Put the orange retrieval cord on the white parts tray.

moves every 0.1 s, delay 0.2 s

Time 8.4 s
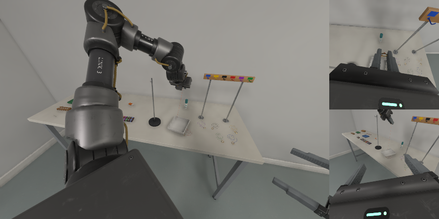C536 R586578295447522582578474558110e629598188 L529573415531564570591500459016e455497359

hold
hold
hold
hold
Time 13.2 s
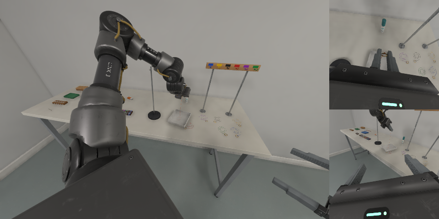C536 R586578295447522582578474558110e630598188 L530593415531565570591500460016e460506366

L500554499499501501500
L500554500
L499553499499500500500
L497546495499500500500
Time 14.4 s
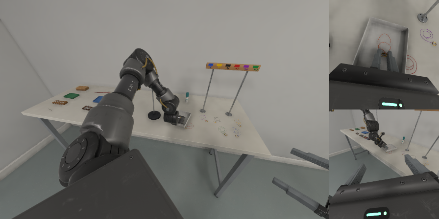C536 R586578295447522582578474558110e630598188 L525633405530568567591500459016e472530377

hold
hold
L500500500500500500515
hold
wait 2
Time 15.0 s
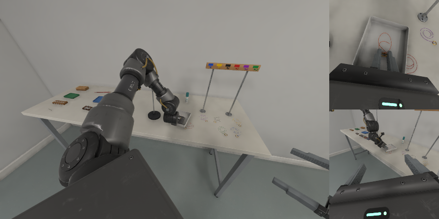C536 R586578295447522582578474558110e630598188 L525633405530568567591500459026e472530377

L499494499
L499485498
L498471496500500500540
L498457494500500500540
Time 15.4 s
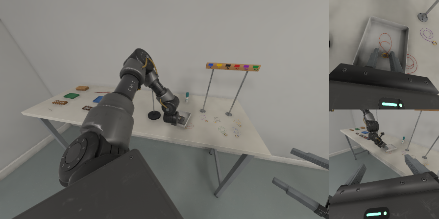C536 R586578295447522582578475558110e629598188 L525631405530568567591500459031e471528376

L497447493500500500540
L497443494500500500540
L497447494500499501540
L498456495500499501540
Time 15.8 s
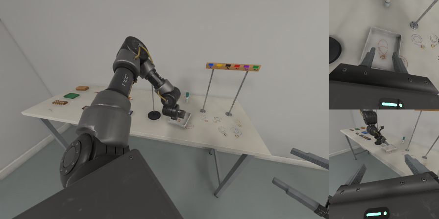C536 R586578295447522582578474558110e629598188 L524614403531568567591500459063e465514371

L499469497
hold
L499497500
hold
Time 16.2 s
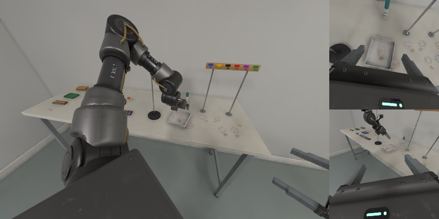C536 R586578295447522582578474558110e629598188 L524598401530568567591500459110e461504365

hold
hold
hold
hold
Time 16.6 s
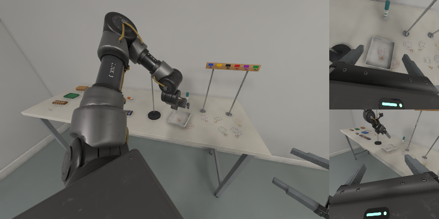C536 R586578295447522582578474558110e630598188 L523598401530568567591500459110e461504365

hold
hold
hold
hold
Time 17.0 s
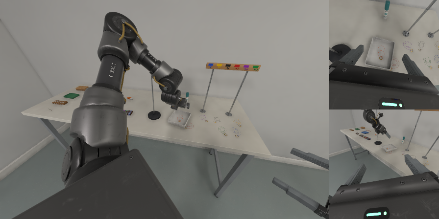C536 R586578295447522582578474558110e630598188 L523598401530568567591500459110e461504365

hold
hold
hold
hold
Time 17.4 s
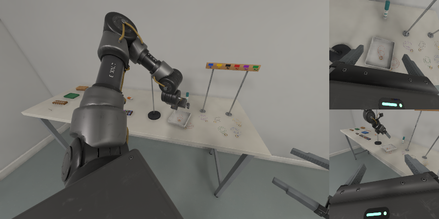C536 R586578295447522582578474558110e630598188 L523598401530568567591500459110e461504365

hold
hold
hold
hold
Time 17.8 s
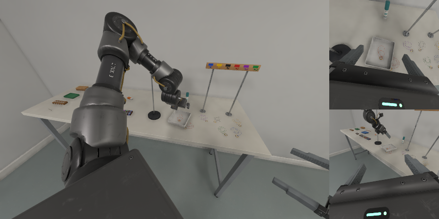C536 R586578295447522582578474558110e630598188 L523598401530568567591500459110e461504365

done
